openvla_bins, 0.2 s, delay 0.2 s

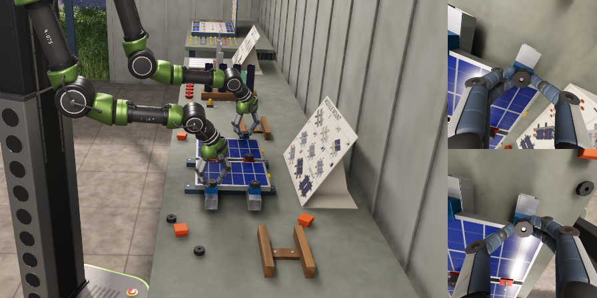R -36 104 1584, -5 91 41, -93 11 -36, 23, tips 0 -20 145, 12 19 146, -12 21 147. L 86 -67 1981, -5 91 41, 92 -12 37, 23, tips 0 21 145, 12 -20 147, -12 -19 147. Base. Camera 845, 5 -91 -41

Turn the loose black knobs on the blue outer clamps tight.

128 127 128 130 54 95 65 128 127 128 128 129 128 128 130 128 127 128 129 131 54 95 71 128 131 128 128 126 128 128 125 128 128 128 128
